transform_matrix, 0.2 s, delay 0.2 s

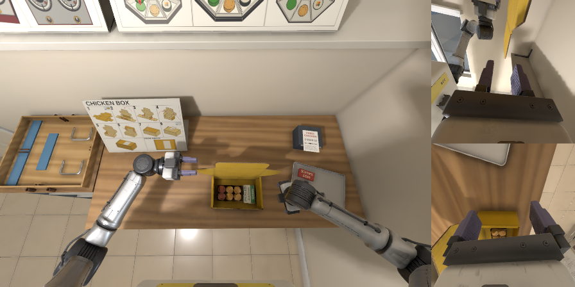R 265 -289 144, 2 -11 -99, -99 -16 0, 94. L 364 80 268, -2 -100 1, 100 -2 0, 35. Base. Head 0 69. Camera 216 0 885, 36 0 -93, 0 -100 0
right matrix: 0.161 -0.987 0.020 0.265 -0.981 -0.163 -0.107 -0.289 0.109 -0.002 -0.994 0.144; gripper: 0.094
left matrix: 0.002 1.000 -0.022 0.364 -0.008 -0.022 -1.000 0.080 -1.000 0.002 0.008 0.268; gripper: 0.035
base: 0.000 0.000 0.000
head: 0.001 1.201

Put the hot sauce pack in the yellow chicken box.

right matrix: 0.416 -0.908 0.047 0.281 -0.903 -0.418 -0.094 -0.336 0.105 -0.003 -0.994 0.135
left matrix: 0.002 1.000 -0.022 0.365 -0.008 -0.022 -1.000 0.081 -1.000 0.003 0.008 0.268
